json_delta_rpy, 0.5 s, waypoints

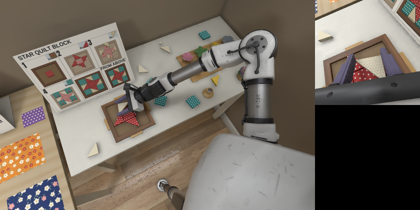R 379 517 71, -43 68 -59, 85 53 0, 51. Base. Camera 143 273 814, 38 10 -92, 32 -95 3

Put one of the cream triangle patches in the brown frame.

{"arm": {"position": {"x": -54.4, "y": 22.3, "z": -21.5}, "rotation": {"roll": 0.1, "pitch": 0.0, "yaw": 13.5}, "grip": 0.37}}
